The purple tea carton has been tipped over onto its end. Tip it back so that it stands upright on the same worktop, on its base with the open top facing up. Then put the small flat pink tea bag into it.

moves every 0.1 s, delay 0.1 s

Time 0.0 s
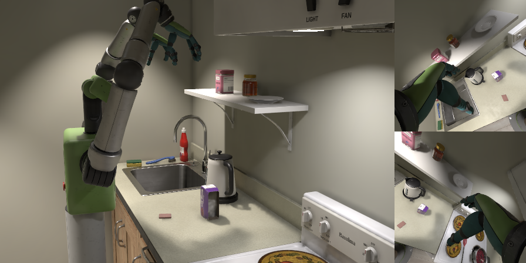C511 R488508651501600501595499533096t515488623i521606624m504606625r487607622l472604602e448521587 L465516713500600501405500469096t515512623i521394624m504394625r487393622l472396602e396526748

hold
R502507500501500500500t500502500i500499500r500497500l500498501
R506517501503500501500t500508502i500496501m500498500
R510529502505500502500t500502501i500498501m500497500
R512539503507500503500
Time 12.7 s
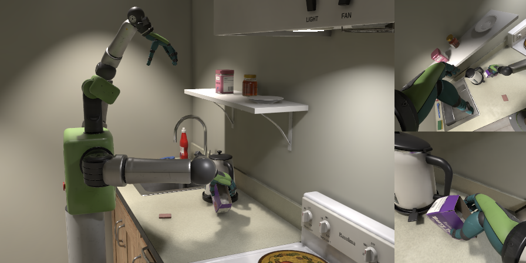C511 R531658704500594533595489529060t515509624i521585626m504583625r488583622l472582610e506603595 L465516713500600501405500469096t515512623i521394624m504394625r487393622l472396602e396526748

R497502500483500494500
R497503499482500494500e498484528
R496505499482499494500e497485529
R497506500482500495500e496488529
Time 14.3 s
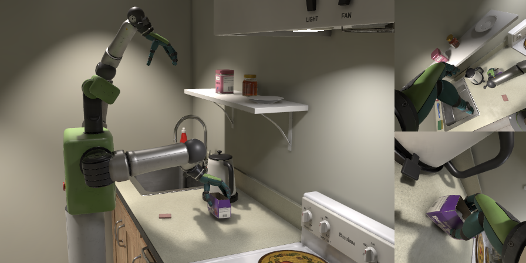C511 R527668701526586456592492538060t516509624i521585626m504583625r488583622l472582610e499595633 L465516713500600501405500469096t515512623i521394624m504394625r487393622l472396602e396526748

R500504500
R500507500e502511499
R500508500e502515498
R500507500t499508500i500496500m500498500e502513498
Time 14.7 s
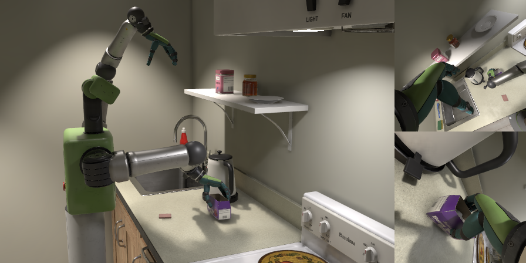C511 R527670701526586456592492538060t516509624i521585626m504583625r488583622l472582610e500597633 L465516713500600501405500469096t515512623i521394624m504394625r487393622l472396602e396526748

R500504500t500503500i500499500m500499500r500499500
Rt500499500i500501500m500501500r500501500
R500501500t500499500i500502500m500502500r500502500l500502500
Rt500498500i500502500m500502500r500503500l500503500
Rt500498500i500503500m500503500r500503500l500504500
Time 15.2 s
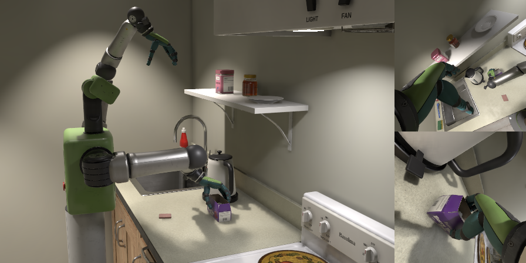C511 R527671701526586456592492538064t516507624i521587626m504585625r488585622l472584610e500600633 L465516713500600501405500469096t515512623i521394624m504394625r487393622l472396602e396526748

Rt500494500i500506500m500507500r500507500l501504500
Rt500494500i500506500m500508500r500508500l500507499
Rt499495500i500503500
Rl500506498
hold
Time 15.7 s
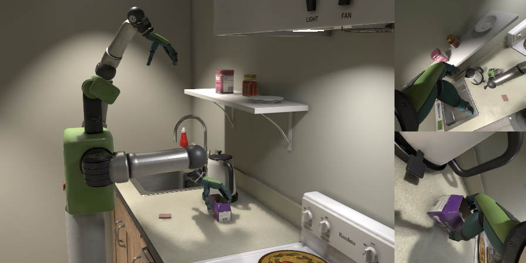C511 R527671701526586456592492538077t516501625i521593626m504593625r487593622l472591609e500600633 L465516713500600501405500469096t515512623i521394624m504394625r487393622l472396602e396526748

Rl500503499
hold
hold
R498489504e500502499
R495477508t500502500i500498500m500497500r500499500l500498501e500501499
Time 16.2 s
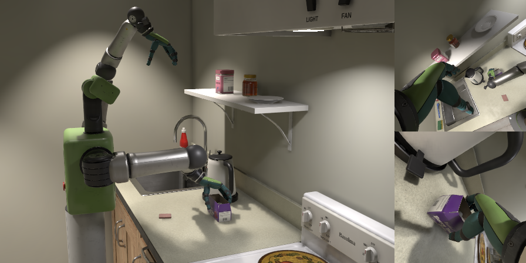C511 R527671701526586456592492538078t515500625i521593626m504593625r487594622l472595607e500600633 L465516713500600501405500469096t515512623i521394624m504394625r487393622l472396602e396526748

R492467509500497501500t500508500i500493500m500491500r500493500l500492502
R489463509500493502500t500511500i500489500m500488500r500489500l500489502
R487470505500488503500t500511500i500489500m500488500r500489500l500490501
R486484500500484504500t500511500i500489500m500490500r500489499
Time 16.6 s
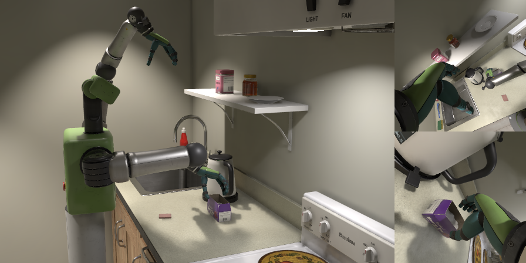C511 R524658705527587458590493542065t515506625i521586626m504586625r487587622l472587609e500597632 L465516713500600501405500469096t515512623i521394624m504394625r487393622l472396602e396526748

R486493497500483504500t500509500i500495500m500495500r500495499l500495500
R486496497501482504500t500503500i500496500m500496500r500495500l500496500
R485498497501482504500t500503500e505494478
R485499496501482504500i500496499
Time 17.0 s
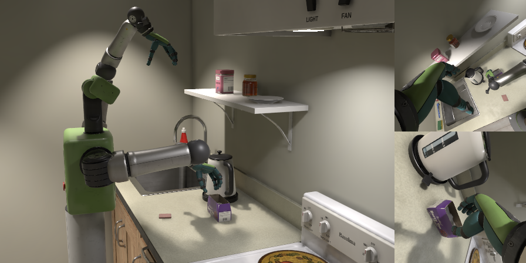C511 R518654705532588466577497564045t515517625i521577626m504576625r488578621l472579609e503593623 L465516713500600500405500469096t515512623i521394624m504394625r487393622l472396602e396526748

R485500497501482504500t500501500i500499500
R486500497501482505500
R486501497500482505500
R486501497500482504500
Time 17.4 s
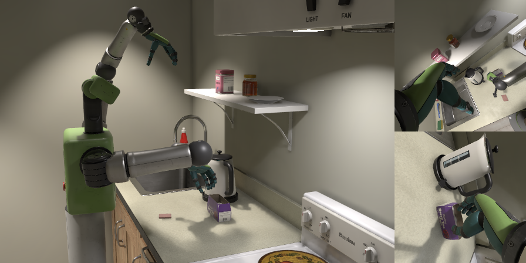C511 R512653704535591476557500582042t515518625i521575626m504575625r488576622l472578609e505592614 L465516713500600500405500469096t515512623i521394624m504394625r487393622l472396602e396526748

R487501497501482504500e502500481
R487502497501482505500e502499480
R486502496501482505500
R486501497501482504500
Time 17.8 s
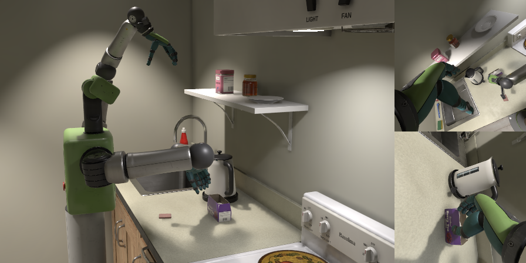C511 R506654703534593486532502595042t515518625i521575626m504575625r488576622l472578609e506592606 L465516713500600500405500469096t515512623i521394624m504394625r487393622l472396602e396526748

R487501497501482504500
R487501497501482504500
R486502497500482504500
R486502497500482504500
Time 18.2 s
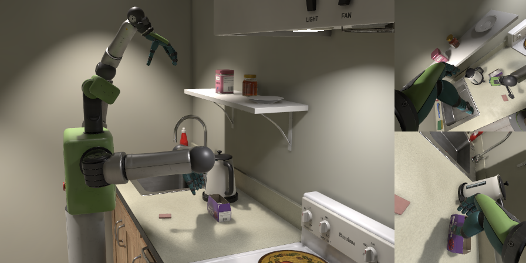C511 R500655702532595496505502600042t515518625i521575626m504575625r488576622l472578609e506594598 L465516713500600500405500469096t515512623i521394624m504394625r487393622l472396602e396526748

R486503498500482504500
R487503498499482504500
R487504498498482503500e500499499
R487505498498482502500
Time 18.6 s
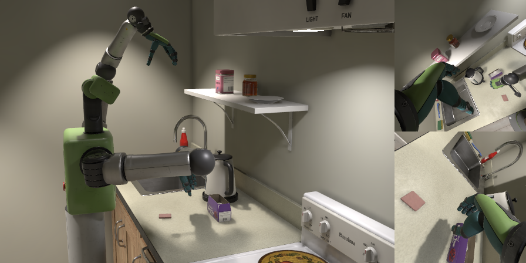C511 R493656701526596504477503597042t515518625i521575626m504575625r488576622l472578609e506595595 L465516713500600501405500469096t515512623i521394624m504394625r487393622l472396602e396526748

R486505498497481502500
R486505498496481502500
R487505498496482501500
R487505498497482501500
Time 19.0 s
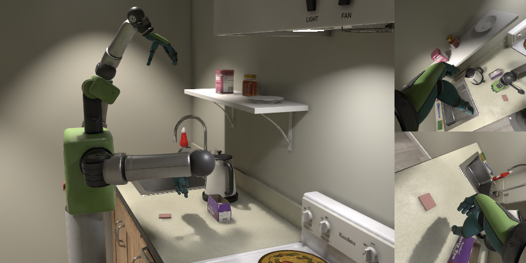C511 R487658700522597506451506587042t515518625i521575626m504575625r488576622l472578609e506596596 L465516713500600501405500469096t515512623i521394624m504394625r487393622l472396602e396526748

R487504498497482502500
R486504498496482502500
R486504498496481501500e500506513
R487505498496482501500e500505514
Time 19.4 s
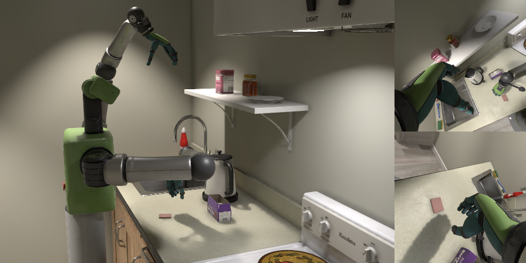C511 R481660700518598506429509570042t515518625i521575626m504575625r488576622l472578609e506600600 L465516713500600501405500469096t515512623i521394624m504394625r487393622l472396602e396526748

R487505498496482501500e500506515
R487504498496482501500e499507515
R486504499497482501500e499507516
R486505499497482501500e498506517
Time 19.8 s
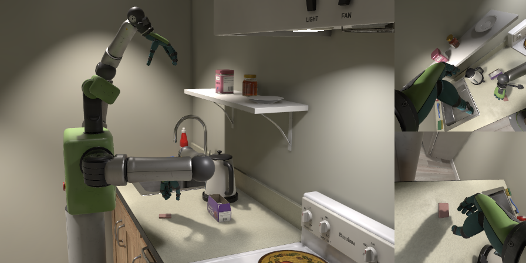C511 R475662699516599505413511547042t515518625i521575626m504575625r488576622l472578609e506603606 L465516713500600501405500469096t515512623i521394624m504394625r487393622l472396602e396526748

R487505498496482501500e498505518
R487504498496482501500e497505519
R486504498496482502500e497505520
R487505499496482502500e496504520
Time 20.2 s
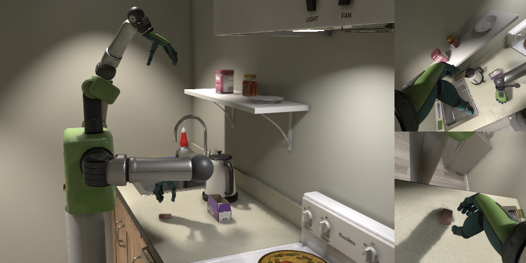C511 R469664698513599504403512521042t515518625i521575626m504575625r488576622l472578609e505605614 L465516713500600501405500469096t515512623i521394624m504394625r487393622l472396602e396526748

R487506499496483501500
R489506499497485501500
R492508499498490500500
R496510499499494500500
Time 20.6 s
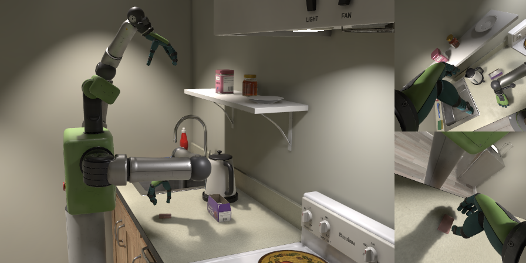C511 R463667697510600502401510495042t515518625i521575626m504575625r488576622l472578609e504608622 L465516713500600501405500469096t515512623i521394624m504394625r487393622l472396602e396526748

R498508499
R499503500
hold
hold
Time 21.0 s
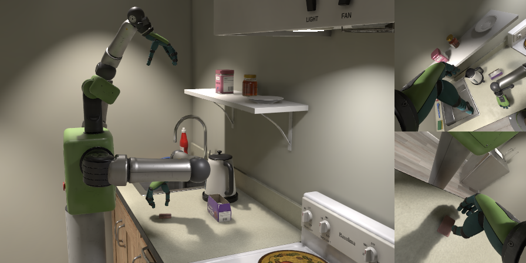C511 R462670697510600501401510490042t515518625i521575626m504575625r488576622l472578609e503609624 L465516713500600501405500469096t515512623i521394624m504394625r487393622l472396602e396526748

R500509500
R500517499
R500519499
R500517500e499506502
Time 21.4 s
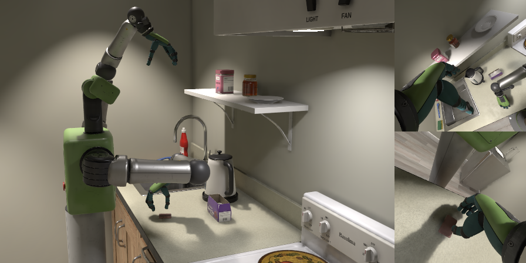C511 R462674697510600501401510490042t515518625i521575626m504575625r488576622l472578609e503612624 L465516713500600501405500469096t515512623i521394624m504394625r487393622l472396602e396526748

R500513500
R500510500500499500500
R500509500
R500508500
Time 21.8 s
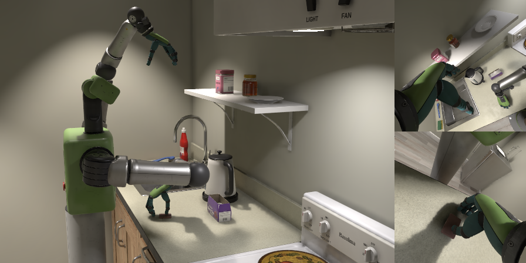C511 R462680697510600501401510489042t515518625i521575626m504575625r488576622l472578609e502614624 L465516713500600501405500469096t515512623i521394624m504394625r487393622l472396602e396526748

R500505500
hold
Rt500501500i500501500
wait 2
R501501500500500502500
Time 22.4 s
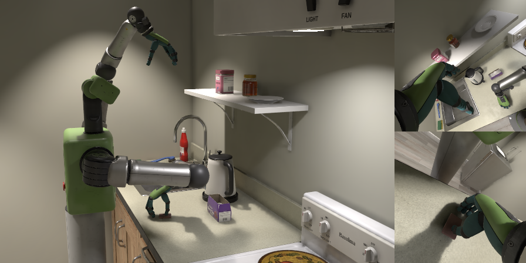C511 R462681697509600501401509489042t515518625i521575625m504575625r488576622l472578609e502615624 L465516713500600501405500469096t515512623i521394624m504394625r487393622l472396602e396526748

R500499499499500506500
R497497497499500508500i500502500
R492496494499500508500i500501500
R485497491t500501499i500499500
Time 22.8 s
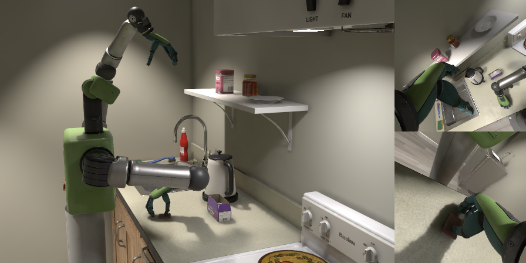C511 R461680696501600500401501489042t515518625i521576625m504575625r488576622l472578609e502618623 L465516713500600501405500469096t515512623i521394624m504394625r487393622l472396602e396526748

R478499487t500500499i500499500e502499492
R474500485e502498492
R475500485t500499500e502499493
R473501486500500499500e501499497
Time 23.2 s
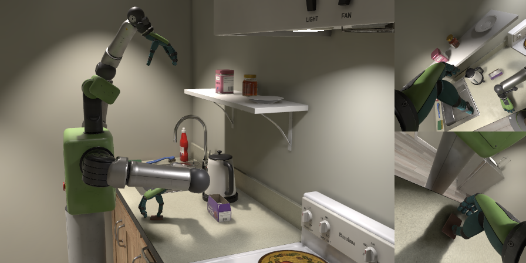C511 R452680691498600500401498489042t515519624i521575625m504575625r488576622l472578609e503619620 L465516713500600501405500469096t515512623i521394624m504394625r487393622l472396602e396526748

R472501488500500496500e500496502
R477502492501500491500e500489509
R484504496502500486500
R488505498502500484500
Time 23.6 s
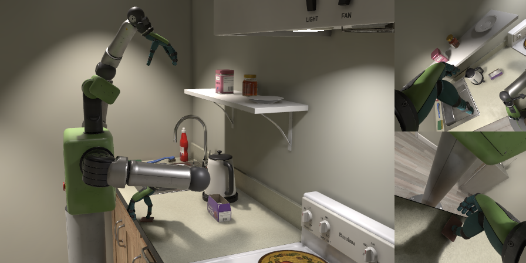C511 R442680686505600500401505489042t515518624i521575625m504575625r488576622l472578609e503616621 L465516713500600501405500469096t515512623i521394624m504394625r487393622l472396602e396526748

R489506499502500483500
R491506499502500483500
R491506499502500483500e491488526
R492505499502500484500e490500523
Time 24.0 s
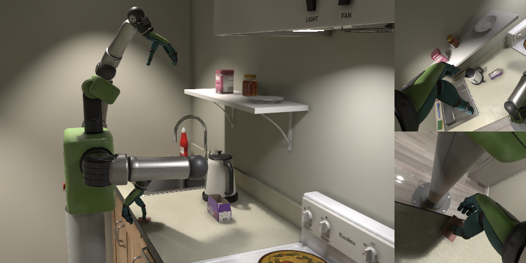C511 R438683686530595503405530490042t515518624i521575625m504575625r488576622l472578609e500608631 L465516713500600501405500469096t515512623i521394624m504394625r487393622l472396602e396526748

R492505499502500485500e490508521
R494504499501500489500t500501501e492509516
R496502500501500493500e494507511
R498501500501500496500e497505505
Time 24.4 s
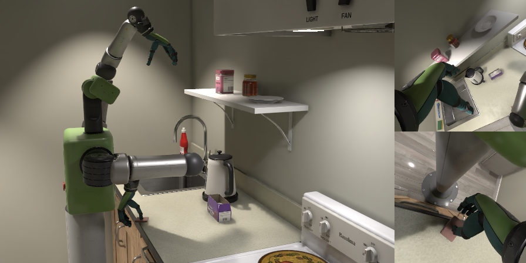C511 R435684686550587505414550491043t515517624i521575625m504575625r488576622l472578609e496609640 L465516713500600501405500469096t515512623i521394624m504394625r487393622l472396602e396526748

Rt500502500
hold
hold
R501497500e501502498
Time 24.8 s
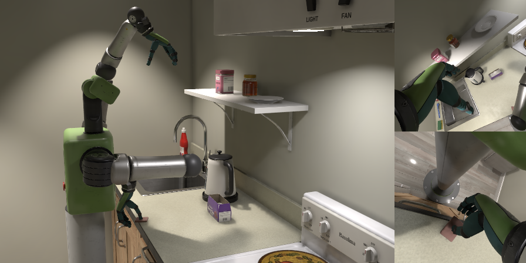C511 R435684686553585506416553491042t515518625i521575625m504575625r488576622l472578609e495611642 L465516713500600501405500469096t515512623i521394624m504394625r487393622l472396602e396526748

R501494500e501505496
R503494500e502508495
R504498501t500500499e502510494
R503502501e501513495
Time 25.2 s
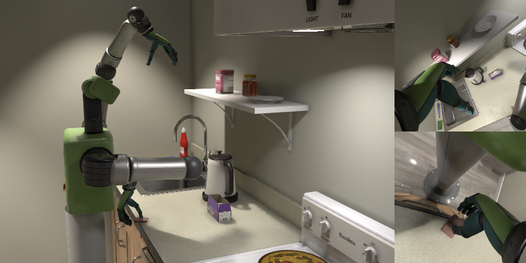C511 R436682686553585506416553491041t515519625i521575625m504575625r488576622l472578609e496612640 L465516713500600501405500469096t515512623i521394624m504394625r487393622l472396602e396526748

R502504500t500499500e500514496
R501505500e499514497
R499504500e498513498
R496502500e497513500
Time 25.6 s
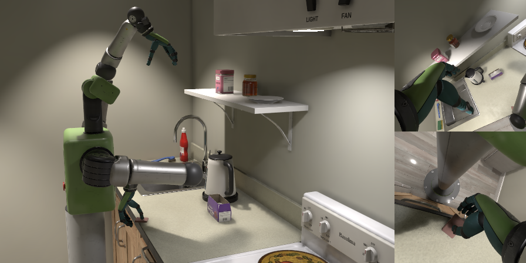C511 R436684686553585506416553491042t515518624i521575625m504575625r488576622l472578609e496618638 L465516713500600501405500469096t515512623i521394624m504394625r487393622l472396602e396526748

R494500499t500503500i500498500m500498500r500497500l500497500e496513501
R492499499t500506500i500495500m500495500r500495500l500495500e496512502
R493499500t500508500i500493500m500493500r500492500l500493500e496512502
R496499500t500512500i500489500m500489500r500489500l500489500e497511500
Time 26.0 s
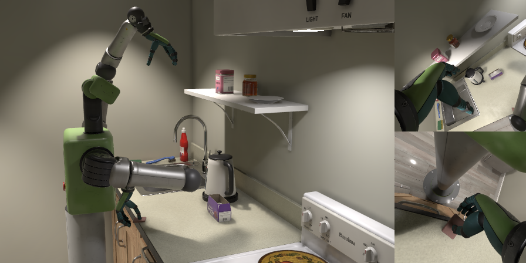C511 R434684686553585506416553491036t515521625i521572625m504572625r488572622l472575609e495624638 L465516713500600501405500469096t515512623i521394624m504394625r487393622l472396602e396526748

R499498500t500503499i500499500m500499500r500495500l500494500e498511498
R501498500t500504499i500499500m500499500r500495500l500494500e498510497
R501498500t500504500i500496500m500497500r500496500e498510497
Rt500503500i500495500r500494500l500495500e498510497
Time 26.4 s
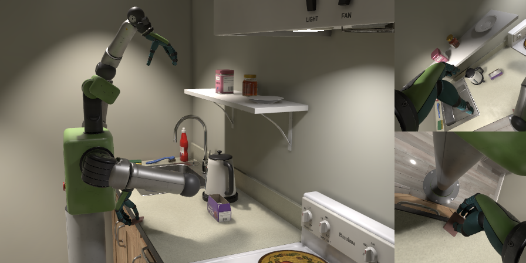C511 R433683686553585505416553491025t515527624i521567625m504567625r488564622l472566609e494628638 L465516713500600501405500469096t515512623i521394624m504394625r487393622l472396602e396526748

R500498500t500504500i500495500m500495500r500494500l500494500e498510497
R500497500t500505500i500494500m500495500r500495500l500494500e497510497
R501497500m500495500e497509498
R501498501t500505500i500494500m500495500e497510498
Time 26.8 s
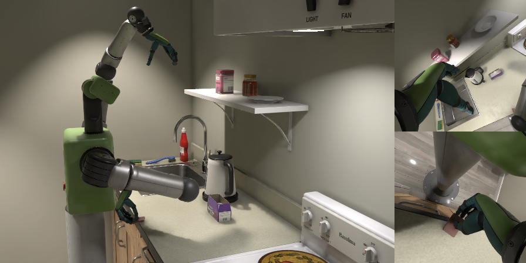C511 R433682685553585506416553491014t515532624i521560626m504560625r487557622l472559609e493633636 L465516713500600501405500469096t515512623i521394624m504394625r487393622l472396602e396526748

R501498501t500505500e497510498
Rt500503499i500497499m500499500r500496500l501496500e497510498
R500499500t500503499i500497499m500499500r500494500l500494500e497509498
R500499500t500503499e498506499
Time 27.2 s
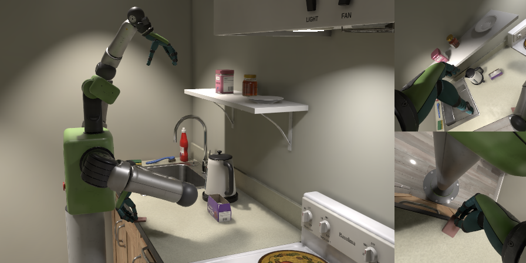C511 R434682686553585505416553491005t515537624i521555625m504557625r487555622l472557609e491637635 L465516713500600501405500469096t515512623i521394624m504394625r487393622l472396602e396526748

Rm500499500l500497500
hold
hold
R500498500
R500497500t500495501i500504501m500504500r499506500l499506501
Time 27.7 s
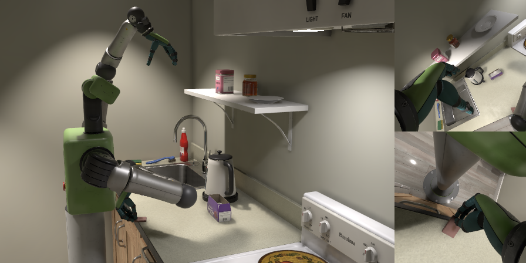C511 R434681686553585505416553491002t515538624i521554625m504556625r488550622l472552609e491639635 L465516713500600501405500469096t515512623i521394624m504394625r487393622l472396602e396526748

Rt500487501i500514501m500513500r500515501l499514501
R501499500500499499500t500481501i500518501m500513500r500524501l500522500
R501500500500499497500t500484500i500517500m500515500r501518500l501516499
R501501500500500497500r500511499l501508499
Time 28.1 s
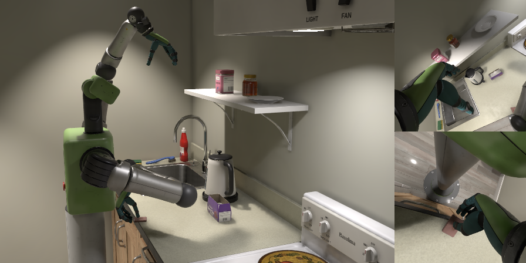C511 R434681686554584506416554491029t515524625i521569626m504568625r487569623l471569610e491638635 L465516713500600501405500469096t515512623i521394624m504394625r487393622l472396602e396526748

R501502500501500497500r500504499l501506499e498503502
R502503500501500496500e496507501
R502503500500500496500e495509501
R503503501500500496500e495508501
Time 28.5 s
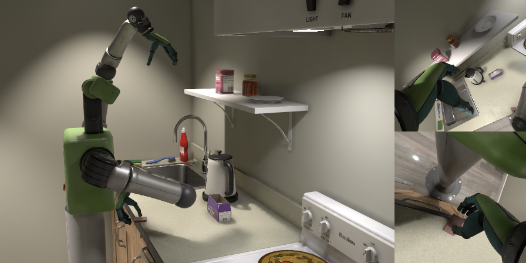C511 R435681686558581506420559491042t515518624i521576626m504575625r487575622l473577609e490639636 L465516713500600501405500469096t515512623i521394624m504394625r487393622l472396602e396526748

R503503501501500496500e497504501
R503504500501500497500
R502505500500500498500
R502505500
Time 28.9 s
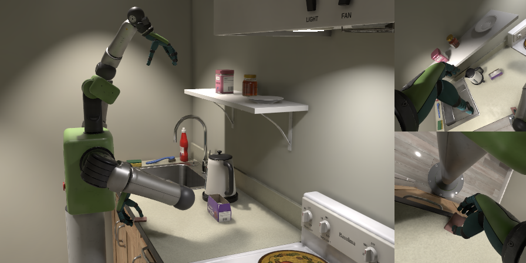C511 R436683686562578507423563492042t515518624i521576626m504575625r487575622l473578609e489641637 L465516713500600501405500469096t515512623i521394624m504394625r487393622l472396602e396526748

R501506500e498506497
R500506500e496511495
R498503500e494513497
R496501500e494511499
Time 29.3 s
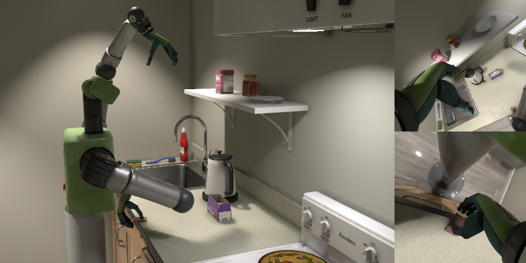C511 R437685686563578507423563491043t515518624i521576626m504575625r487575622l473578609e488644636 L465516713500600501405500469096t515512623i521394624m504394625r487393622l472396602e396526748

R495500500e495507501
R496499499
R496499499t500501500
R496500499
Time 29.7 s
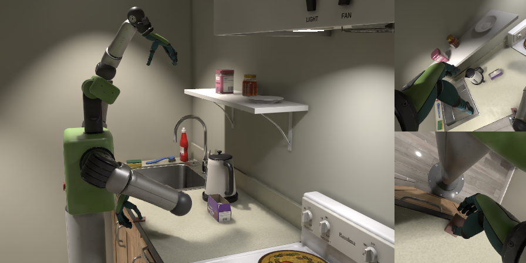C511 R435685686563578507423563491043t515518624i521576626m504575625r487575622l473578609e486647636 L465516713500600501405500469096t515512623i521394624m504394625r487393622l472396602e396526748

hold
hold
hold
R501499501t500505500i500494500m500495500r500494500l500494500
R503499501t500508500i500491500m500492500r500492500l500492500
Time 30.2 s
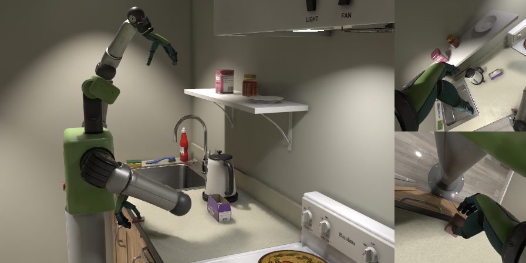C511 R434685685563578507423563491042t515518624i521576626m504575625r487575622l473578609e485647636 L465516713500600501405500469096t515512623i521394624m504394625r487393622l472396602e396526748

R504498500t500512500i500487500m500488500r500487500l500488500
R503498500t500505500i500493500m500495500r500494500l500495500
R503498500t500505500i500493500m500494500r500494500l500495500
R503498501t500505500i500493500m500495500r500494500l500495500
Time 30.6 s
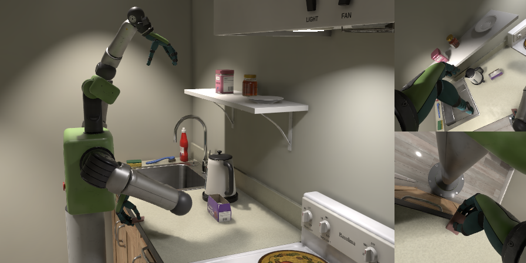C511 R435684686563578507423563491023t515527625i521564626m504565625r487564622l472567609e486646636 L465516713500600501405500469096t515512623i521394624m504394625r487393622l472396602e396526748

R502497501i500493500
R501497500t500506500m500494500r500495500l500495500
R500498500t500506499l500495500
R500498500t500506499i500499499
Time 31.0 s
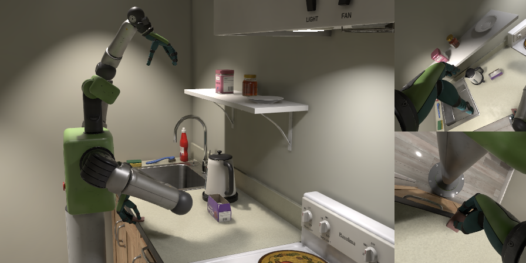C511 R436683686563578507423563491011t515532625i521557626m504558626r487558622l472561609e486646636 L465516713500600501405500469096t515512623i521394624m504394625r487393622l472396602e396526748

R499497500i500496499m500499499r500494499l500494500
R498498500i500496499r500498499l500493500
R498498500r500498499
R498498500r500499499
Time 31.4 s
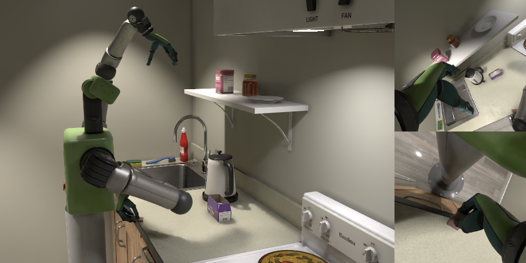C511 R436682686563578507423563491004t515536624i521554625m504557625r487555622l472554609e486645636 L465516713500600501405500469096t515512623i521394624m504394625r487393622l472396602e396526748

R498499499i500498500m500499500
Rt500502499
hold
Rl500499500
R500499500
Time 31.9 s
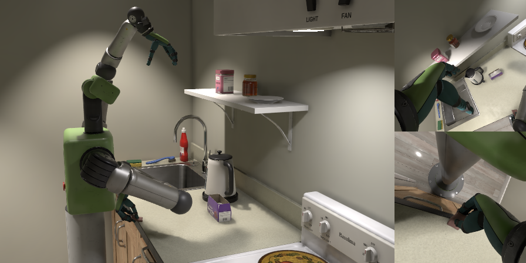C511 R435682686563578507423563491003t515536624i521552625m504556625r487554621l472552609e486645637 L465516713500600501405500469096t515512623i521394624m504394625r487393622l472396602e396526748

R500492501
R502484501500500501500
R507481502500500506500e510487496
R514481502499500511500e518480488
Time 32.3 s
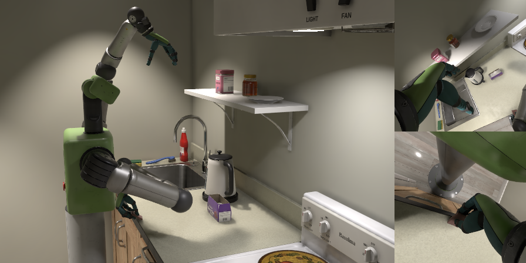C511 R436677686561579507422562491003t515536624i521552625m504556625r487554621l472551609e486644638 L464516713500600501405500469096t515512623i521394624m504394625r487393622l472396602e396526748

R523480504498500514500r500501500e523473479
R531480506498499516500e525467474
R541480507498499514500e523469472
R549481508498498511500e516478475
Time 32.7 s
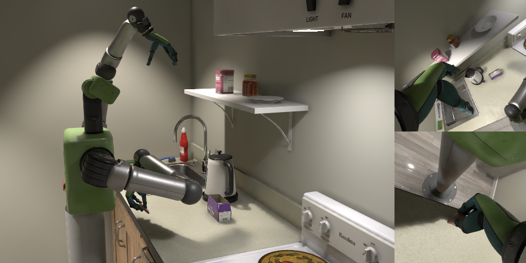C511 R446669688543590505410543489003t515536624i521552625m504556625r487555621l472551609e496633629 L465516713500600501405500469096t515512623i521394624m504394625r487393622l472396602e396526748

R551483508498497507500e511484480
R552485507499496505500e511475484
R551485506499496504500e509474488
R552485507499497503500e506479493
